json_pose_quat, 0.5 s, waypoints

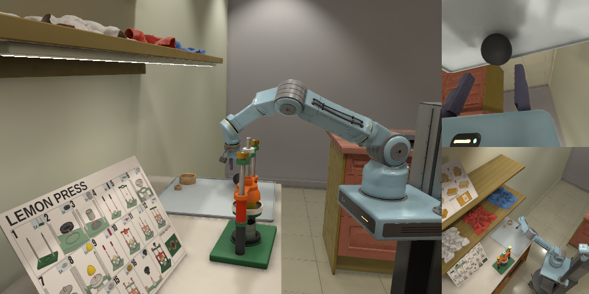R 588 -272 81, -7 -25 -97, 96 -29 1, 66. Base. Camera 733 1178 495, -6 -97 -22, -100 6 1
{"arm": {"position": [0.588, -0.272, 0.081], "rotation": [0.080, 0.795, 0.592, -0.103], "gripper": 0.066}, "base": [0.000, 0.000, 0.000]}

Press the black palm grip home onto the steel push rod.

{"arm": {"position": [0.587, -0.273, 0.054], "rotation": [0.074, 0.799, 0.587, -0.109]}}
